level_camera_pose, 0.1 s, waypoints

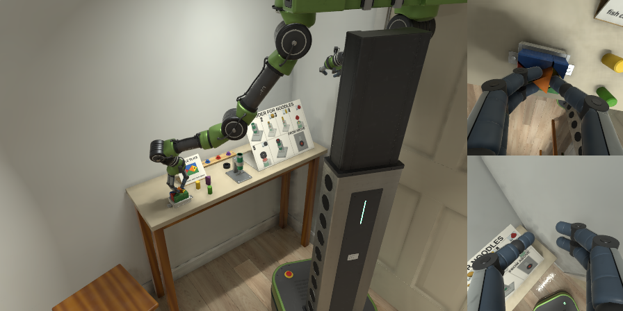R 481 509 1644, 12 64 76, 99 0 -16, 28, tips 0 -23 145, 12 22 147, -12 22 147. L -281 895 1213, 0 100 -1, 74 1 67, 10, tips 0 14 146, 12 -12 146, -12 -14 147. Base. Camera 1791, -2 51 86, 100 3 0
R620627661512564576599500484028t500500500i500500500m500500500 L430724553500600499574501567010t500500500i500500500m500500500 B500500500

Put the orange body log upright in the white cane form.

R621627661512565575599500484028 L430724553500600499574501567000t500495499i500503499m500505498
